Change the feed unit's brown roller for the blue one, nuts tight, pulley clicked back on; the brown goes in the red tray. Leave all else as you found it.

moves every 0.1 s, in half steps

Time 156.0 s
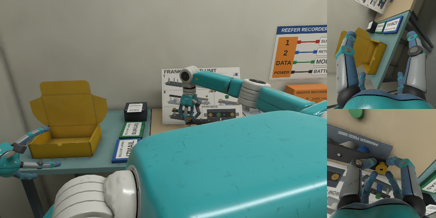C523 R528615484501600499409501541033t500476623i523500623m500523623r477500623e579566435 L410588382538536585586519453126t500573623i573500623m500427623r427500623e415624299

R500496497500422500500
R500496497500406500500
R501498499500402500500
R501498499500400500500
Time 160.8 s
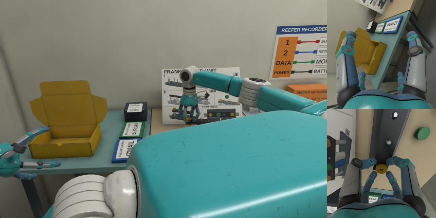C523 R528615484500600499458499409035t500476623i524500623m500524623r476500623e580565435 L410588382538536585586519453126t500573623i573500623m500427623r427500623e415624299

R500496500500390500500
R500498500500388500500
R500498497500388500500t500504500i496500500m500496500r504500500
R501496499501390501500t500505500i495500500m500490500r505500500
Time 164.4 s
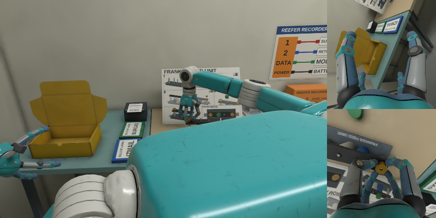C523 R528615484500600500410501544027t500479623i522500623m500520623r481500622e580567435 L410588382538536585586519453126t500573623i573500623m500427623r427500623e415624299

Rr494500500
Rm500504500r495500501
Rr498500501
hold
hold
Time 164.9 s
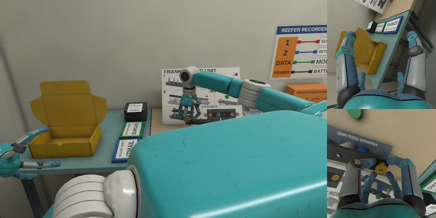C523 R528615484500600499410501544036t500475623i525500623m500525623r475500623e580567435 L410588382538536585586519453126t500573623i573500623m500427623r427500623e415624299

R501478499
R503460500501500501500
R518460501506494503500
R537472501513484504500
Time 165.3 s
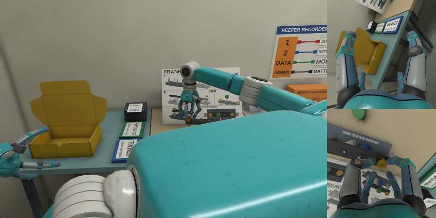C523 R529609485500600502409499542036t500475623i525500623m500525623r475500623e583564435 L410588382538536585586519453126t500573623i573500623m500427623r427500623e415624299

R558484505523470505500
R571488503531458504500
R581492501540442501500
R586494503548426495500
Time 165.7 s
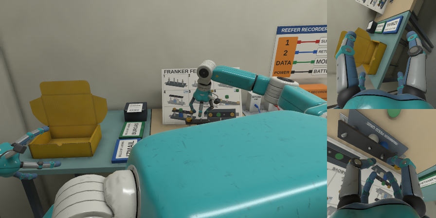C523 R543607486493597523401490511036t500475623i525500623m500525623r475500623e609566437 L410588382538536585586519453126t500573623i573500623m500427623r427500623e415624299

R589496503550416484500
R589496503546414474500
R586498503535414467500
R588502505524416459500
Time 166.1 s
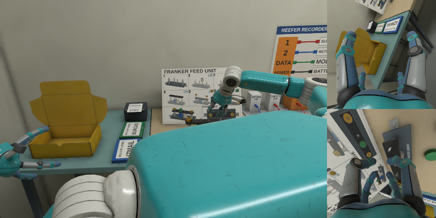C523 R563607488484587547415512449036t500475623i525500623m500525623r475500623e636566430 L410588382538536585586519453126t500573623i573500623m500427623r427500623e415624299

R587508506507416454500
R584512509491416451500
R575518510481416453500
R564526507471416457500
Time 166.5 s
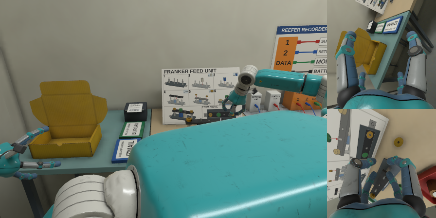C523 R579609489487591538461531413036t500475623i525500623m500525623r475500623e644562425 L410588382538536585586519453126t500573623i573500623m500427623r427500623e415624299

R553536505466422463500
R538542505463432472500
R526544505468448482500
R514540502475466488500
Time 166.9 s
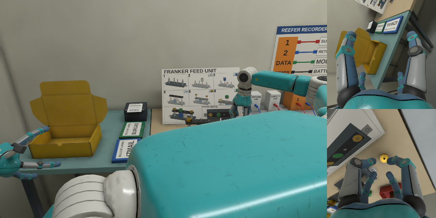C523 R590619490497600506522506403036t500475623i525500623m500525623r475500623e636565430 L410588382538536585586519453126t500573623i573500623m500427623r427500623e415624299

R506526500486482492500
R501508499
R501498499500498500500
hold
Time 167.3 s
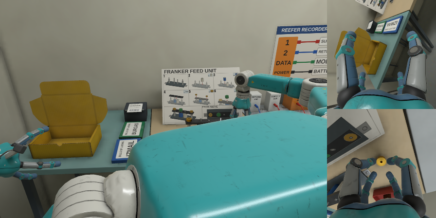C523 R591623490500600499530499405036t500475623i525500623m500525623r475500623e633566431 L410588382538536585586519453126t500573623i573500623m500427623r427500623e415624299

hold
R500510500
R501528501
R501534501
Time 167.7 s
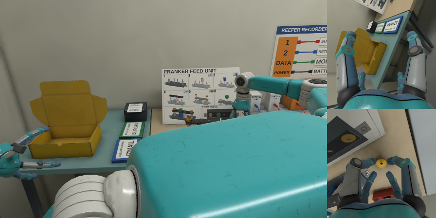C523 R591626490500600499530499405036t500475623i525500623m500525623r475500623e633568431 L410588382538536585586519453126t500573623i573500623m500427623r427500623e415624299

R500528500
R501516499
hold
hold
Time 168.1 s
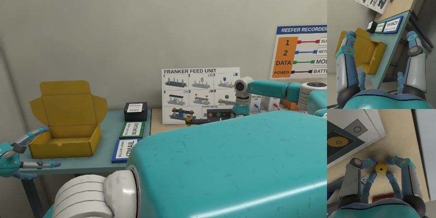C523 R591631490500600499530499405036t500475623i525500623m500525623r475500623e632570431 L410588382538536585586519453126t500573623i573500623m500427623r427500623e415624299

Rt500504500i496500500m500496500r505500500
Rt500508500i492500500m500492500r508500500
Rt500504499i494500498m500494498r506500498
Rt500502500i498500500m500498500r503500500
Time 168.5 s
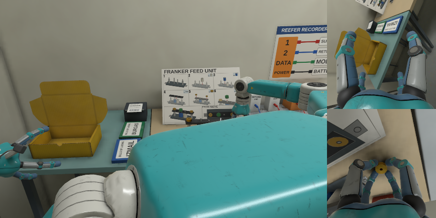C523 R591631490500600499530499405025t500481623i520500623m500520623r480500623e632570431 L410588382538536585586519453126t500573623i573500623m500427623r427500623e415624299

Rt500504500i496500500m500496500r504500500
Rt500503501i498500501m500498501r503500501
Rt500504501i496500501m500496501r504500501
Rt500502498i497500498m500496498r504500498
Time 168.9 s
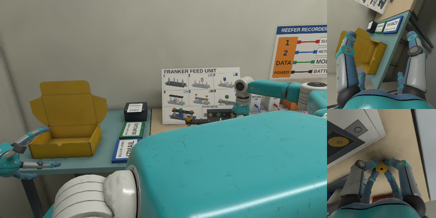C523 R591630490500600499530499405023t500482624i518500623m500519623r482500624e632570431 L410588382538536585586519453126t500573623i573500623m500427623r427500623e415624299

Rt500508495i488500494m500488494r512500493
Rt500513492i481500489m500481489r519500488
Rt500514492i481500489m500481489r520500488
Rt500513493r519500489
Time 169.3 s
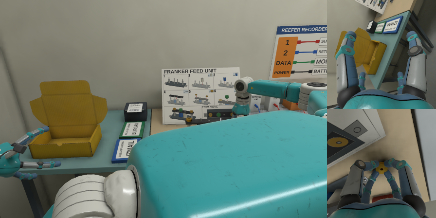C523 R591631490500600499530499405020t500484622i517500622m500517622r484500622e632570431 L410588382538536585586519453126t500573623i573500623m500427623r427500623e415624299

Ri481500490r519500490
Rm500481490
hold
R499494499
R499486499
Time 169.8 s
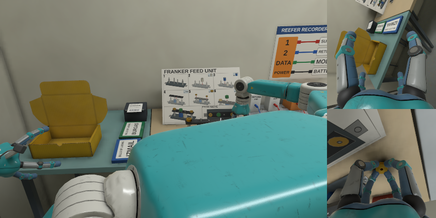C523 R591630490500600499530499405019t500484622i517500622m500517622r484500622e632570431 L410588382538536585586519453126t500573623i573500623m500427623r427500623e415624299

R500474497500496500500
R501466499500484500500
R499464499500464500500
R497462497500438500500
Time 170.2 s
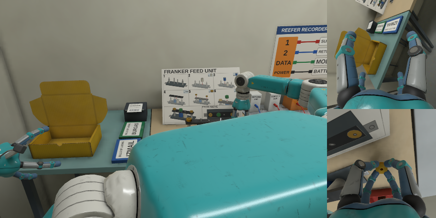C523 R590624490500600499548500412019t500484622i517500622m500517622r484500622e633567431 L410588382538536585586519453126t500573623i573500623m500427623r427500623e415624299

R497462497500416500500
R494462497500406500500
R491462498501402499500
R490464496501400499500
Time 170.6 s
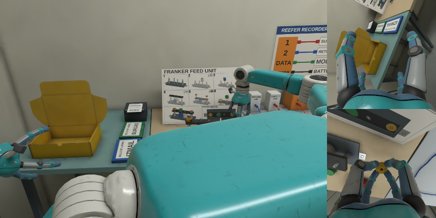C523 R589616490500600500594500465019t500484622i517500622m500517622r484500622e632564432 L410588382538536585586519453126t500573623i573500623m500427623r427500623e415624299

R490466496500402500500
R486468495499402499500
R480470495500402500500
R476472494500402500500
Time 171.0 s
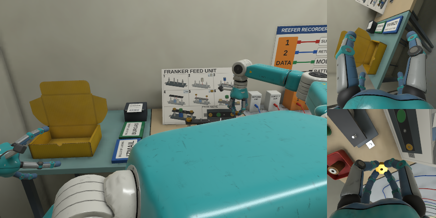C523 R585610489500600500593500537019t500484622i517500622m500517622r484500622e630561432 L410588382538536585586519453126t500573623i573500623m500427623r427500623e415624299

R474478493500402500500
R469484493500402500500
R469488493500402500500
R467492491499400499500
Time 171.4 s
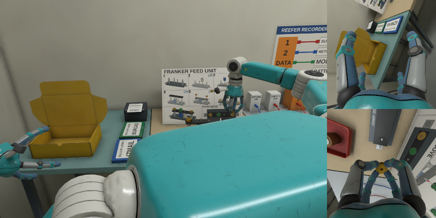C523 R579607488500600499544501590019t500484622i517500622m500517622r484500622e627560433 L410588382538536585586519453126t500573623i573500623m500427623r427500623e415624299

R467496491500400500500
R466498493500402500500
R466500493500404500500
R467500491501406499500
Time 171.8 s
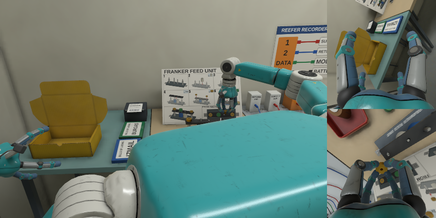C523 R572607487500600499481501598019t500484622i517500622m500517622r484500622e622560435 L410588382538536585586519453126t500573623i573500623m500427623r427500623e415624299

R469502493501414499500
R473506494500438500500
R479512494499464501500
R490508496500484500500
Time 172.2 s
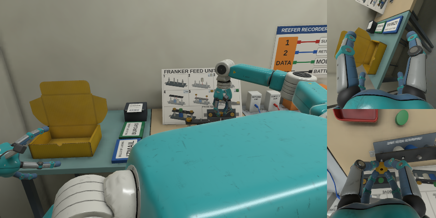C523 R566610485500600499437501578019t500484622i517500622m500517622r484500622e618561436 L410588382538536585586519453126t500573623i573500623m500427623r427500623e415624299

hold
hold
R501504499
R501514499
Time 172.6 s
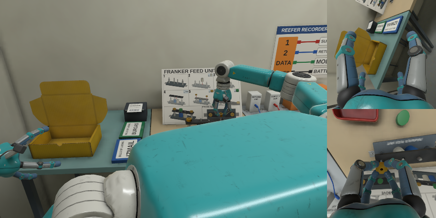C523 R566611485500600500437501577019t500484622i517500622m500517622r484500622e618562436 L410588382538536585586519453126t500573623i573500623m500427623r427500623e415624299

R501516499
R501510499
R501504499
hold
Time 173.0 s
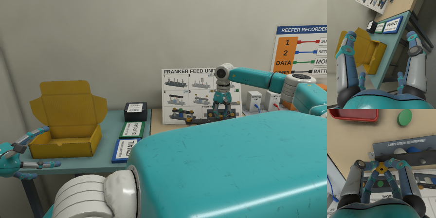C523 R566613485500600499437501577019t500484622i517500622m500517622r484500622e619563436 L410588382538536585586519453126t500573623i573500623m500427623r427500623e415624299

hold
R500502500
R500504500500506500500t500511495i483499491m500482490r517499491
R501504499500544500500i484499492m500483491r516499492
R500500500501588501500t500510495i484499492m500484492r516499492
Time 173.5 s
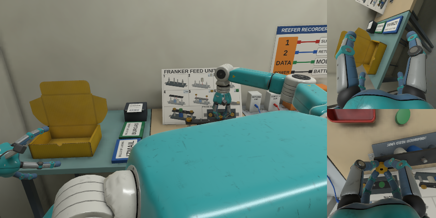C523 R566614485500600499447501585020t500483622i517500622m500517622r484500622e619564436 L410588382538536585586519453126t500573623i573500623m500427623r427500623e415624299

R501498501501608501500i484499492r515499493
R501498501500612500500i485499492m500485492r515499492
R501500501500612500500i485499492r515499492
R501500501500612500500
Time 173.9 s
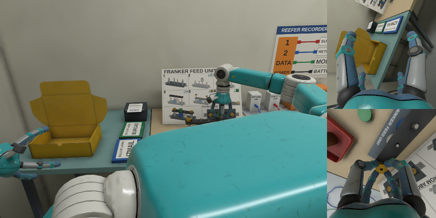C523 R566614485500600499526500597020t500483622i517500622m500516622r483500622e618564436 L410588382538536585586519453126t500573623i573500623m500427623r427500623e415624299

R501498501501612501500i485499493r515499493
R501498501501612501500
R501498501500612500500
R501498501500612500500i486499493m500486493r515499493
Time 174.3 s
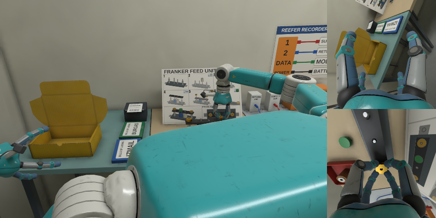C523 R566614485500600499589500546020t500483622i517500622m500516622r483500623e618564436 L410588382538536585586519453126t500573623i573500623m500427623r427500623e415624299

R501498501501612501500
R503498500501612501500i486499493r515499493
R501498501500612500500i486499493r515499493
R501498501500612500500i486499493r515499493
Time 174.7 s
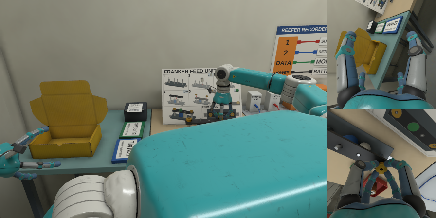C523 R566614485500600499594500465020t500483622i517500622m500517622r483500623e619564436 L410588382538536585586519453126t500573623i573500623m500427623r427500623e415624299

R501498501500612500500t500510496i486499493r515499493
R503498500500612500500i486499493r515499493
R503498500500612500500i486499493r515499492
R501498501500612500500t500510495i486499493r515499492
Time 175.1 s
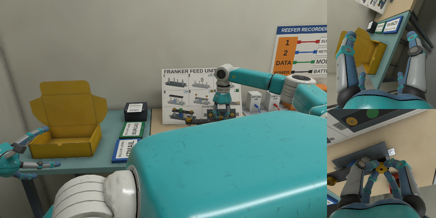C523 R566614485500600499537499407020t500484623i517500622m500517622r483500623e619565436 L410588382538536585586519453126t500573623i573500623m500427623r427500623e415624299

R501498501500612500500i486499493r515499492
R501498499500612500500i486499493m500485492r515499492
R501498499500612500500i486499493r515499492
R501498499500612500500i486499493r515499493
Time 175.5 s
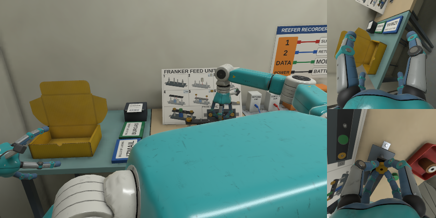C523 R566614485500600499465499406020t500484622i517500622m500517622r483500622e619565436 L410588382538536585586519453126t500573623i573500623m500427623r427500623e415624299

R501498499500610500500i486499493r515499493
R500498500500610500500i486499493r515499493e501494499
R500498500500612500500i486499493r515499492
R500498500500612500500i486499493r515499493
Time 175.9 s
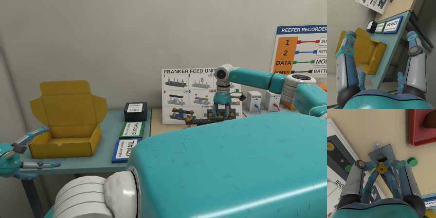C523 R566614485500600499404500472020t500484622i517500622m500517622r484500622e619564436 L410588382538536585586519453126t500573623i573500623m500427623r427500623e415624299

R500498500500612500500i485499493r515499493
R501498499500604500500t500507497i489499495m500489495r511499495
R500498500500566500500t500502499i496500499m500496499r504500499
R500498500500528500500t500499500i501500500m500501500r499500500
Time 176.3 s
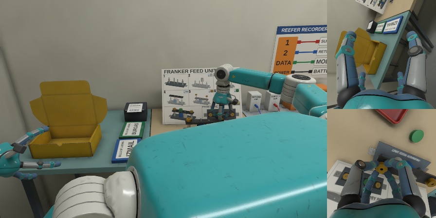C523 R566614485501600499408501540021t500483623i517500622m500517622r483500623e618564436 L410588382538536585586519453126t500573623i573500623m500427623r427500623e415624299

Rt500498500i502500500m500502500r498500500
Rt500497500i503500500m500503500r497500500
Rt500496500i504500500m500504500r496500500
R501498499
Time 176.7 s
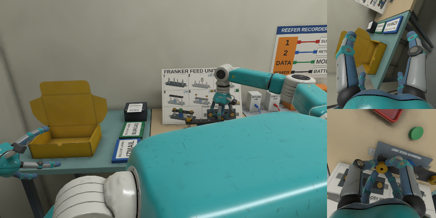C523 R566614485501600499410501543027t500480623i521500623m500520623r480500623e618564436 L410588382538536585586519453126t500573623i573500623m500427623r427500623e415624299

Rt500497500r496500500
Ri502500500m500502500
R501498499501474501500t500498500
R501498499500430500500
